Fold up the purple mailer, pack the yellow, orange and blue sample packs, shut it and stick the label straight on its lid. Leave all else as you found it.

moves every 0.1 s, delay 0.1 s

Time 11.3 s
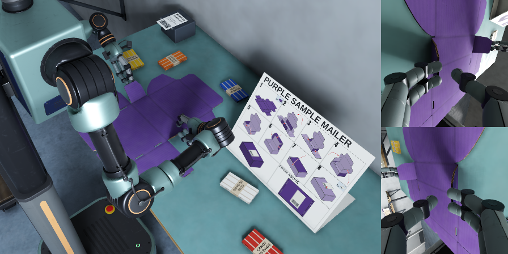C550 R492766471451565559541576450018t500481646i512515646m488515646e461722385 L438766539548565441541424450018t500519645i512484646m488484646e347724524

R509524488498500498500t500497500i500507500m500507500 L490524511502500502500t500503500i500492501m500493501
R504520492498500498500i500503500m500503500 L494520506i500498500m500498500
R500514497 L497514501
R495507504m500499500 L502507495501500500500
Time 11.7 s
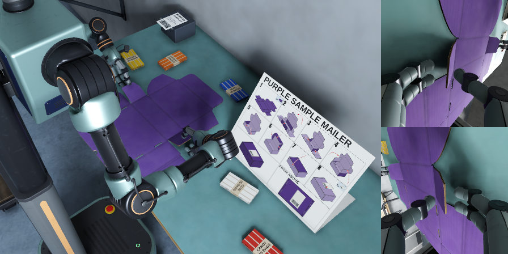C550 R495774468453567557542574449027t500478646i512522647m488522647e461722385 L435775542547566442542425449027t500522645i512478647m488478647e347724525

R492502509501500500500t500502500i500497500m500497500 L507501491t500498500i500504500m500503500
R494500508504500504500t500505499i500496499m500496499 L507501492496500497500t500495499i500504499m500504499
R497501505508500507500t500503500i500496500m500497500 L505501496492500493500t500489496i500508497m500508497
R499501503507500506500t500504499i500496499m500497499 L503501498493500493500t500482493i500513495m500513495
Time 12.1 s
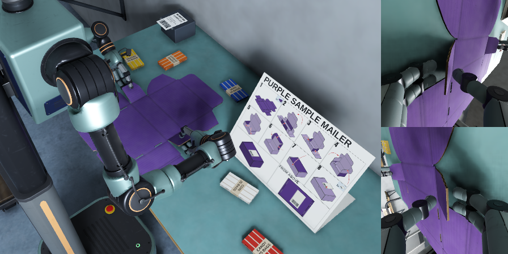C550 R493776471450562560539578452021t500481645i512519646m488519646e460724388 L438776539549562439540422452019t500519645i512482646m488482646e350725523

R498501503504500503500t500512496i500491497m500491497 L502501497495500496500t500479490i500516494m500517494
R497500502503500502500t500520491i500485494m500485494 Li500513495m500514495
Rt500518492i500486495m500486495 Lt500491497i500509498m500509498
Rt500509497i500492498m500492498 L499499499t500497500i500504500m500504500
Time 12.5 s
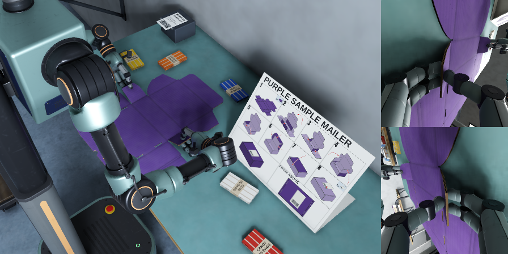C550 R492776473447556564535583457000t500493641i512509643m488509643e461724390 L439776538552556436536417457000t500506640i512491643m488491643e351725523

Rt500494504i500504503m500505503 Li500503500m500503500
Rt500503499i500497499m500497499 Lt500490495i500509496m500509496
Rt500513493i500489495m500490495 Lt500486492i500512494m500512494
Rt500517490i500486493m500486494 Lt500484492i500514494m500514494
Rt500516491i500486494m500486494
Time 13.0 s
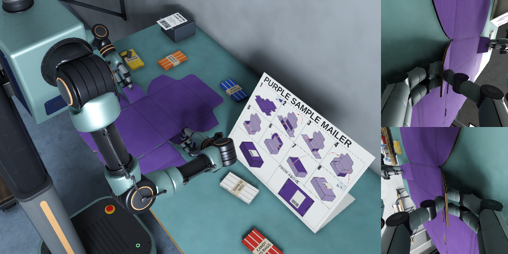C550 R492776472447555564535583457000t500494642i512509644m488509644e461724390 L439776538552556436536417457000t500506641i512492644m488492644e351725523

Rm500487495
Li500514494m500515494
Ri500486494 Lm500515493
Rt500516491m500487494
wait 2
R500500500
hold
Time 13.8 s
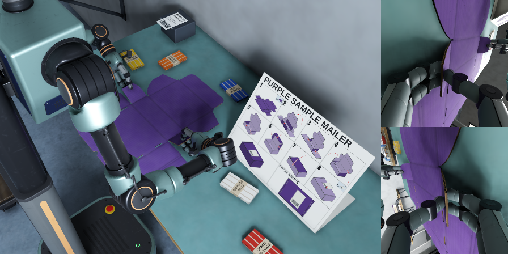C550 R492776472447556564535583457000t500494642i512508644m488508644e461724390 L439776538552556436536417457000t500506642i512492644m488492645e351725523

hold
hold
R500500498t500508496i500493497m500493497 L500501498t500492496i500508497m500508497
R501500496t500499500i500499500m500499500 L500503497t500501500i500501500m500501500
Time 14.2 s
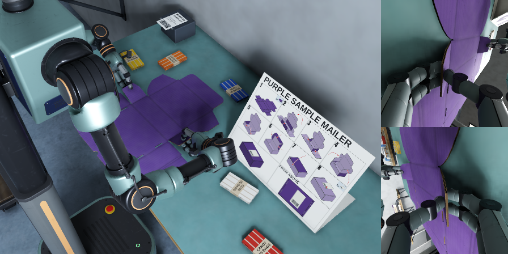C550 R492776472447556564535583457000t500494642i512508644m488508644e461724390 L439776538552556436536417457000t500506642i512492644m488492645e351725523

R501500496t500499500i500501500m500501500 Lt500501500i500499500m500499500
Rt500498500i500502500m500502500 Lt500502500i500498500m500498500
Rm500502500
Rt500497502i500500501m500501501 Lt500503502i500499501m500499501
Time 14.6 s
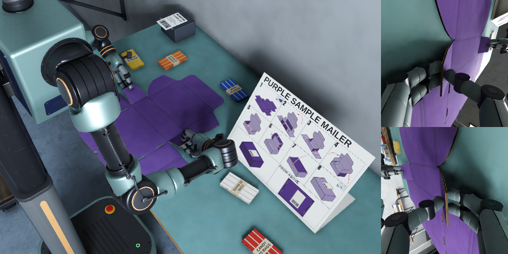C550 R493776471447555564535583457002t500491642i512510645m488510645e461723389 L439777538552556436536417457001t500509642i512491645m488490645e351725523

Rt500507498i500493498m500494498 Lt500493498i500506498m500507498
Rt500516492i500486494m500487494 Lt500484493i500513495m500513495
Rt500519490i500484493m500485494 Lt500482490i500515493m500515493
Ri500485493m500486494 Lt500482490i500515493m500515493
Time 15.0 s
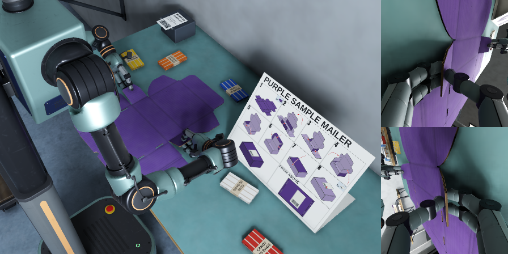C550 R493776471447555564535583457000t500493642i512508645m488508644e461724389 L439777538552556436536417457000t500507643i512493645m488493645e351725523

Lm500515493
Ri500485493m500486494
hold
Rt500517491
R499499500501499499500 L500498499501501499500
R498496501505495493500 L501495497505505494500
R496493502510490487500 L501491495510510487500
R495493499515485483500 L499491495514516481500
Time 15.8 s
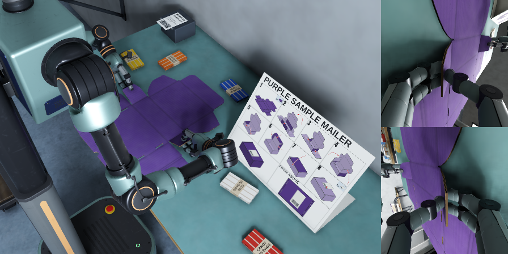C550 R493776472447556564540583461000t500493643i512508645m488507644e461723389 L439776537552556436531417453000t500507642i512492645m488493645e351725523

R494494497520481479500t500518490i500483492 L496493495517520476500
R494495495521479477500 L494494495518521475500i500518492m500511494
R493495493521479476500i500480491m500491496 L492495494519521475500
R491495492522478475500 L490496494520521474500i500521491m500509496
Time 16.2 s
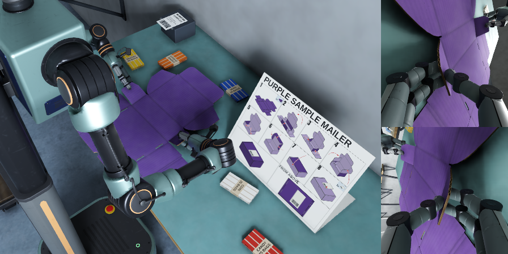C550 R491773470447555565569572496000t500492643i512511646m488503644e460723386 L438773536553555435491428431000t500508643i512489645m488496644e348724522

R491497492522478475500i500478490m500494497 L490497494520522474500
R492499493521479475500 L492499494520522474500i500523490m500507497
R494500494521479475500 L493500495520522474500
R495501496521478476500 L495501496520521474500
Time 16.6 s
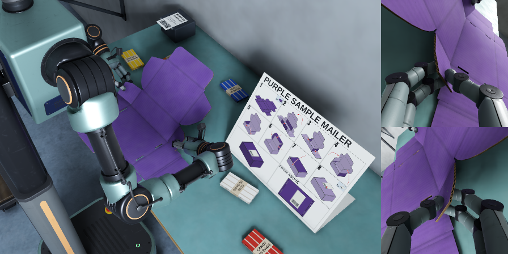C550 R489772467447554566585537538000t500492644i512512646m488503644e459721381 L434772534554554435446463424000t500508643i512488646m488497644e343723521

R496502497521478475500 L496502497520521474500
R497502498521479475500 L497502497520521474500
R497502498522479475500 L497501497520521474500
R498501498522480475500m500491495 L497500499520520474500i500521490m500510494
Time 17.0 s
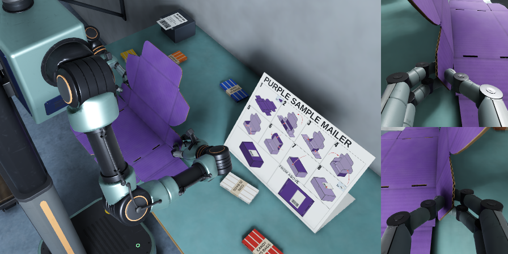C550 R487773465446552566573490567000t500493643i512511645m488505645e458721380 L432773533554552434420510441000t500507643i512490646m488495645e342723521

R499500498522480474500 L497500499521520474500
R499499498521481475500 L497500500521520474500
R498499497521480474500 L497500499521520473500
R497500496522481474500 L496500499520519474500
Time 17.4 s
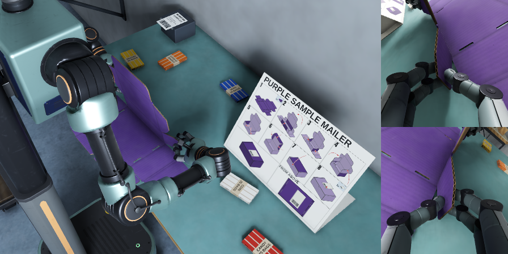C550 R486773465445550567540445573000t500493643i512511646m488505644e458721380 L432773532555550433420555476000t500507643i512489646m488496644e341723521

R497500496522481475500i500475488m500492496 L495501498520518474500i500525488m500508496
R496501496522481475500 L495502497521519473500
R495502495522482475500t500517490i500472486 L494504497520518474500t500484491i500528486
R495502496520485479500 L495503496516515477500
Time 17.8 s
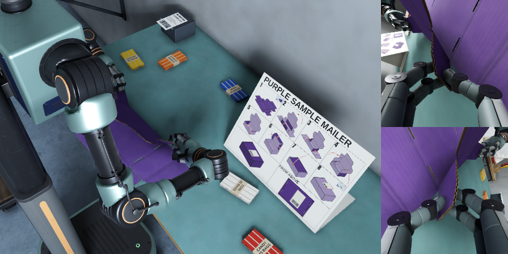C550 R484772464444548568495416554000t500494643i512513647m488505644e457721378 L430772530556548432448584516000t500506642i512487647m488496644e340722520

R496502496515489484500 L495502496512511482500
R496502496508493491500i500474486m500493497 L495502497507507490500i500525487m500507497
R497501498502498498500t500516491i500474488m500494498 L497502498502503498500
R501500501493504507500 L500501501495496508500
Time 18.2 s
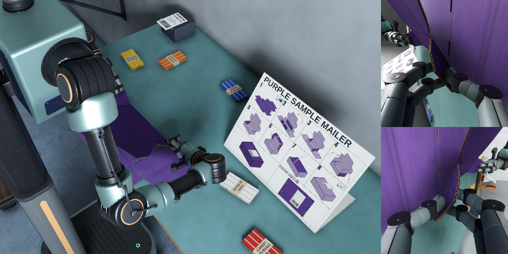C550 R483773463444545569468411532000t500494643i512516648m488504643e456720377 L429773529557545431475589537000t500506642i512484648m488496644e338722519

R505499503485510516500 L503500504488490518500
R509499506479516522500i500469484 L508500508483485526500t500485492i500531483
R512500508475519526500 L510500511479481530500
R513500509474520528500i500474486m500491496 L511500511478480531500i500526486
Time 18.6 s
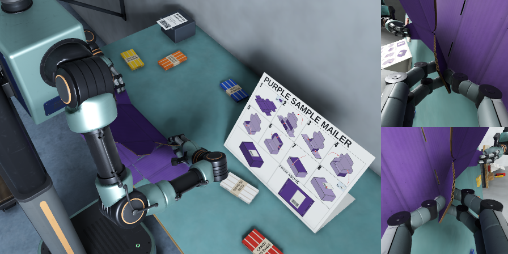C550 R485773464445547569493415553000t500494643i512512647m488505644e457721378 L430773530556547432449585517000t500506642i512488647m488495644e340723520

R513500509474521529500 L511501511478479531500
R512501508475521527500i500478487 L511501511478479530500
R512502508475521527500 L510501511478478530500t500484491i500522488m500511495
R514502509474522528500 L512502512478478530500
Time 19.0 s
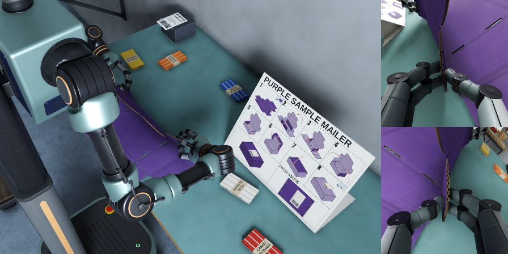C550 R490773468445550567544449574000t500494643i512509645m488507645e460722384 L435773535555550433419551471000t500507643i512491645m488494645e346724523

R515501510475522527500i500480489m500488494 L513502512479478529500
R514500511478520524500 L512500512481480527500
R509499508482519521500 L509498508483481522500
R493496499486528518500 L498496494485472517500i500519490m500514493
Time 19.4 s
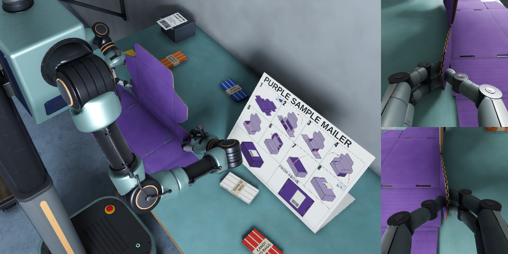C550 R496774472446552566577500564000t500494643i512508645m488508646e465723390 L441774540554552434423500437000t500507643i512493644m488492646e353724526

R477493492489538516500 L488494479487462514500
R462490493491542516500i500482491m500486493 L486491464486458512500
R459491500493538516500 L492491459485462510500
R482496503497517507500 L500496481493483504500t500482490i500515493m500515493
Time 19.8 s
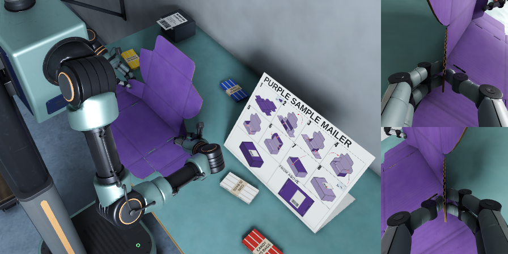C550 R490771471469554578594532515000t500493643i512508645m488507645e451720374 L438772535571554454466468411000t500507643i512493644m488493645e335722514

R508501502501495497500t500519489m500488495 L504501507503505498500
R522505503505483491500 L507505521508517494500t500479488i500514494m500513494
R523505503506480489500t500516491i500486493m500491496 L507506523509520492500t500483491i500511495m500510495
R513502502505486492500t500506498i500495498m500497499 L504503513507513494500t500494497i500504498m500504498
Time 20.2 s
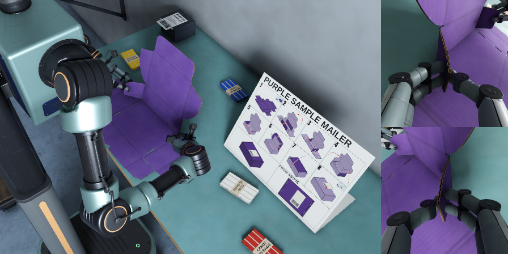C550 R489771471472554580594532511000t500492644i512507644m488507644e449719373 L438771533573554457471468410000t500508643i512493644m488494645e334721512

Rt500498501i500501500m500501500 L501501503503505497500t500502501i500500499m500500499
R497499499t500497501i500502500m500502500 Lt500504501i500499500m500499500
Rt500496501i500502500m500503500 L498499497t500505501i500498500m500498500
Rt500496500i500503500m500504500 Lt500505500i500496500m500496500
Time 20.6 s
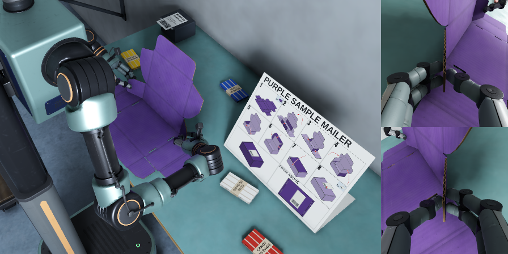C550 R493772472466553578594525523002t500490644i512510645m488508645e453720377 L439772537570553452459475412001t500510644i512491645m488492645e338722517

Rt500493501i500506501m500506501 Lt500506501i500493501m500493501
Ri500506501m500506501 Lt500505501m500493501
Rt500495501i500505501m500505501 Lt500504501i500495501m500494501
Rm500504501 Li500497501
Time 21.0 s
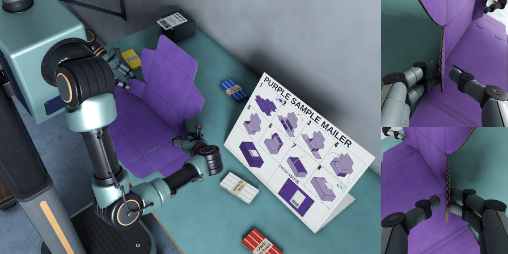C550 R493772472466553578594525524014t500484645i512515646m488514645e453720377 L439772537570553452459475412013t500516645i512485645m488486645e338722517

R499498498i500502501 L498499500m500498501
R501495488 L489495504
R503492476500499499500t500502500i500497500m500498500 L477491507501501500500t500498500i500502500m500502500
R499489467503492492500t500504499i500497499 L467489505507508495500t500496499i500503499
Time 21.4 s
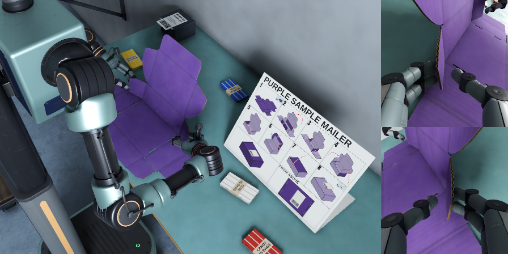C550 R493771470466553578594525524019t500482645i512518647m488517646e454719374 L437772538570553452459475412019t500518645i512483646m488482646e336721518

R493488463508484484500t500510496i500492497m500493498 L462489501514516489500t500490496i500508497m500508497
R487491468511477477500t500515494i500489496m500489496 L466492494520523485500t500484493i500513495m500513495
R484495476513474473500t500510496i500492497m500492497 L473495489523527482500t500502502i500499501m500500501
R483497480514472472500t500493503i500504502m500504502 L476496487524528481500t500508504m500495503
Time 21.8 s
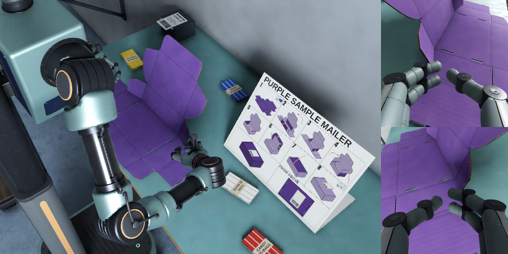C550 R490767454460553575587495549000t500494641i512509644m488509644e459707358 L421767537565553446434504425000t500506641i512492643m488492643e321710526

R482497480514471472500 L477496486525529480500
R480497481514471472500 L477498485526529480500
R479499481514471471500 L478500483526529481500
R477502484514471471500 L481502480525528481500
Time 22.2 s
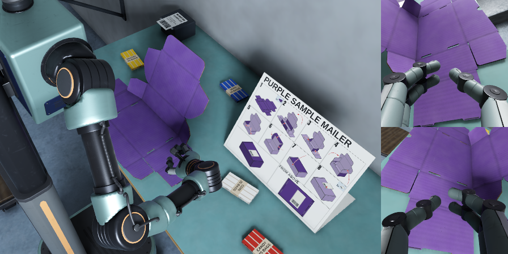C550 R482766446454556568554456572012t500485645i512514646m488514646e460701353 L412766532558556441419544462013t500516645i512486646m488485647e315705528

R474505488514471471500 L483505477525529480500
R471508491514471471500 L485508474525529480500
R471510493513472472500 L487509473525528481500
R474509495511475476500 L489509476522525484500
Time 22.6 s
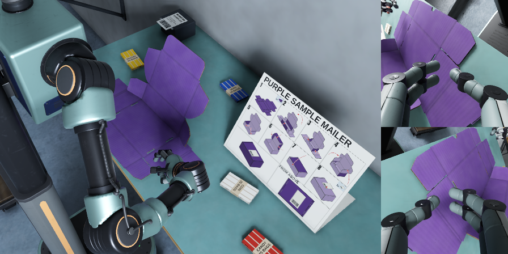C550 R471769441452564560495430571013t500485645i512514646m488515646e456697348 L405769522550563441431571518014t500516645i512485646m488485647e310702523

R480506496509481482500 L492507481516519488500
R488504497506489489500 L496504489510511493500
R496501499502496496500
hold
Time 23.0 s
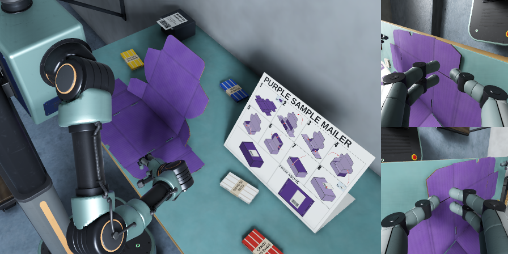C550 R462772438454569556457428554013t500484645i512514646m488515646e449697347 L401772514546569444455572553014t500516645i512485646m488485647e308702515

hold
hold
R500500500
R500504499 L500503500500501500500
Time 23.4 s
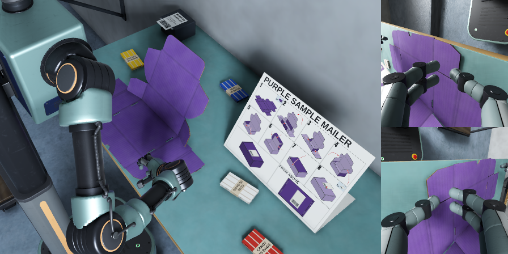C550 R462772439454569556456428553013t500484645i512514646m488515646e449697347 L401772514546570445455572554014t500516645i512485646m488485647e308702515

R499512499500501500500 L501512499
R498515499 L502515499
R499511500 L502511499
R499506502 L503506498
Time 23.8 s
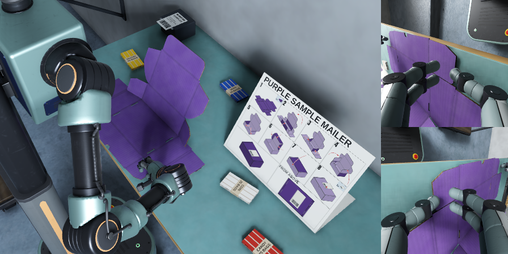C550 R462776438455569556457428554013t500484645i512514646m488515646e445700349 L401776513545570444456572554014t500516645i512485646m488485647e310706511

R496502505 L504502495
R495499505t500499501 L504499494
R497496504t500498501 L502497496
R497495503t500499501 L502495497
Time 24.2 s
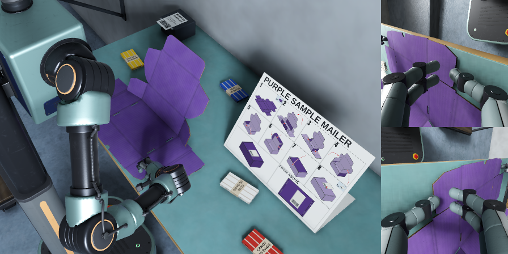C550 R461778439455570556456428554014t500484645i512514646m488515646e443702351 L403777512545570444456571554014t500516645i512485646m488485647e312708508

R498493503 L502493497
R498490502502500501500 L502491498498500498500
R498487502505500504500t500504499 L501488498495500496500t500496499
R498485503507500506500t500506498 L502485497492500494500t500494499
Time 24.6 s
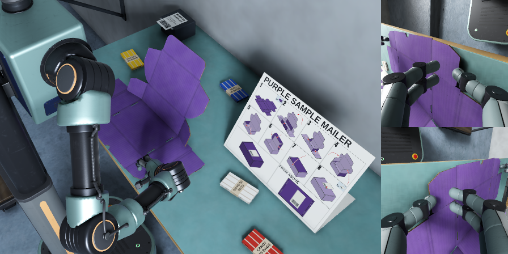C550 R461775440455569556456428554018t500479647i512514646m488515646e444700350 L403775512545569444456572554018t500520646i512485646m488485647e311706509

R496483505510500508500t500507498 L504483495490500492500
R494483508511501509500t500508498 L506482493489500491500t500492499
R491483512510501508500t500509498 L510483489490500491500t500491498
R489486514509500507500 L511486487491500493500t500494499
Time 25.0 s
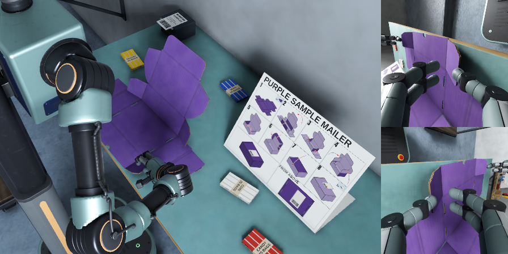C550 R460768441449558564464418545015t500483645i512514646m488515646e449697347 L404768511551558436464582545015t500518646i512485646m488485647e309703515

R491490512507500506500t500500501 L510491489493500495500
R494494508504500504500t500497502 L507494493496500496500t500503501
R497497504t500496502 L503496497t500505502
R502502498497500497500t500491502i500504500m500503500 L498501502503500503500t500509502i500497500m500497500
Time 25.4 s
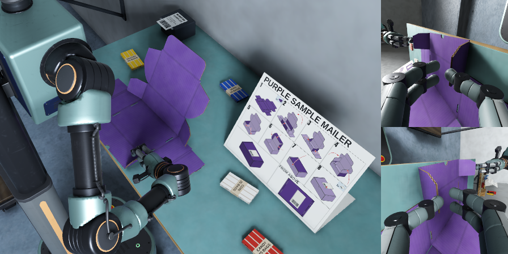C550 R456763445445547568470412537008t500490643i512514646m488515646e446700349 L407763506555548431470588537007t500510644i512485646m488485647e310705512

R508509489488500490500t500489503 L492509510512500510500t500510502
R512516485484500487500t500485503i500506500m500506500 L488517515516500513500t500514502i500494500m500494500
R511523487489500491500t500484503 L489523513511500509500t500514503
R507523491495500496500t500490501 L493523509505500504500t500508501m500497500
